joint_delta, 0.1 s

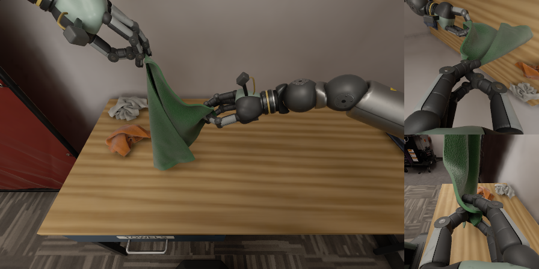R joints 77 59 -76 120 -29 19 159, 504 -13 1105, 12 93 -36, 99 -8 13, 1, tips 0 -6 145, 23 -8 142, 0 13 150, -23 -7 142. L joints 131 57 -93 112 -64 33 87, 518 138 1266, 30 -59 -75, -10 76 -64, 0, tips 0 -3 140, 23 7 142, 0 -14 151, -23 9 141. Torso joints 719. Base. Head 0 49. Camera 133 0 1443, 66 0 -75, 0 -100 0

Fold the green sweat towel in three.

R532508509492459508507499t500519489i500499499m500479491r500500500 L485498508496505484572500t500491495i500500499m500523490r500499500 B500500500 E500501
